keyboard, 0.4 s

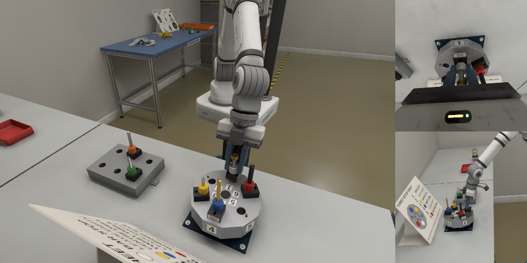R 93 403 429, -14 95 -29, 90 0 -44, 24. Camera 529, -1 56 83, 100 1 0

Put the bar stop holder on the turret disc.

> d1 f13 s1 x24
